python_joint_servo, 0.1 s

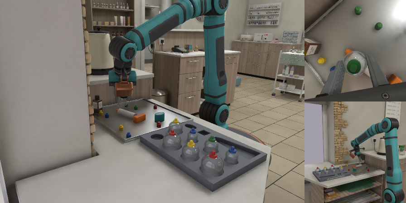R joints -14 5 112 -17 72 -57, 636 81 809, -6 -30 -95, -98 21 -1, 41. Camera 903 1016 1096, -38 -87 -30, -92 40 2
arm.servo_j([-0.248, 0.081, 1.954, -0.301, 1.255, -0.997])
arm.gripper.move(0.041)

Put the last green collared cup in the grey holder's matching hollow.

arm.servo_j([-0.355, 0.098, 1.931, -0.274, 1.289, -0.905])
arm.gripper.move(0.031)
